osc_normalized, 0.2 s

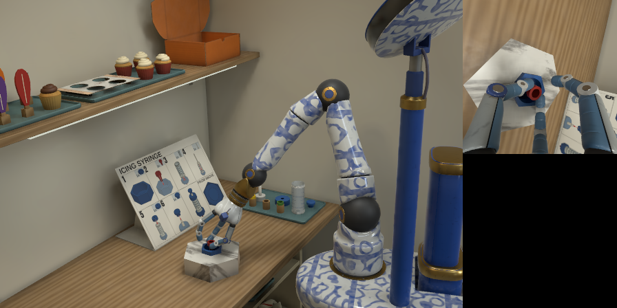R 507 15 92, 53 27 -80, 78 -52 34, 32, tips 0 -20 146, 26 15 147, -19 12 149. Camera -40 1457 940, 29 -89 -35, -96 -29 -4

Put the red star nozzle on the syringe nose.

[-0.001, 0.000, -0.017, 0.000, 0.000, 0.000, 0.60, 0.000, 0.000, 0.000, 0.000, 0.000, 0.000, 0.000, 0.000, 0.000]
